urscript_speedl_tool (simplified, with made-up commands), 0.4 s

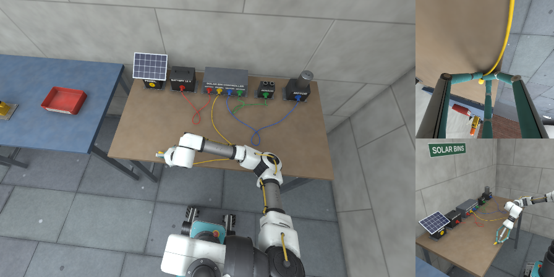R -238 938 339, -49 81 33, -57 0 -82, 2, tips 0 -12 197, 1 0 194, 4 9 194. Base. Camera 947, 0 91 42, 100 0 0

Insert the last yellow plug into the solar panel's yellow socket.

speedl(in_tool([-0.046, -0.014, -0.075, 0.03, 0.00, 0.04]), a=5)
rq_move(143)
set_thumb([0.000, 0.000, 0.000])
set_index([0.000, 0.000, 0.000])
set_middle([0.000, 0.000, 0.000])
set_base([0.000, 0.000, 0.000])
